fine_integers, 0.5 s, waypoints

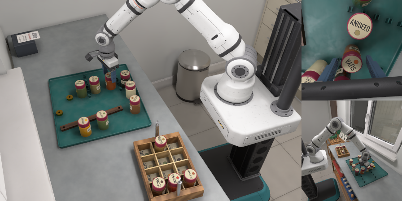R 528 -322 81, 0 0 -100, 32 -95 0, 64. Base. Camera 714 812 1071, -23 -66 -71, -95 32 0
52837,-32234,8125,31002,5031,-6,6418,0,0,0

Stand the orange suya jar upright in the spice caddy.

52838,-32226,7656,31000,5028,0,3617,14,2,0
